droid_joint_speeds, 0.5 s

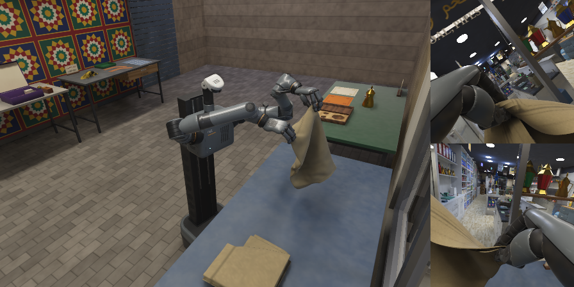R joints 117 66 -84 92 -99 46 -101, 633 11 457, 37 52 -77, 93 -13 36, 0, tips 16 40 124, 24 54 126, 6 51 127, -13 48 120. L joints 74 58 -24 109 41 -83 47, 638 180 545, 63 -4 -78, -78 4 -63, 0, tips 14 -36 124, 24 -50 125, 6 -51 125, -13 -48 121. Torso joints 588. Base. Camera 1268 -963 1071, -67 55 -49, 65 76 -5

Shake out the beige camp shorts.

[-0.09, 0.00, 0.13, -0.24, 0.60, -0.04, -1.31, 1.00, 0.000, 0.000, 0.000, 0.000, 0.000, 0.000, 0.000, 0.000, 0.000, 0.000, 0.000, 0.000, -0.19, 0.11, 0.22, 0.06, 0.32, 0.25, -0.26, 1.00, 0.000, 0.000, 0.000, 0.000, 0.000, 0.000, 0.000, 0.000, 0.000, 0.000, 0.000, 0.000, -0.001, 0.000, 0.000, 0.000]
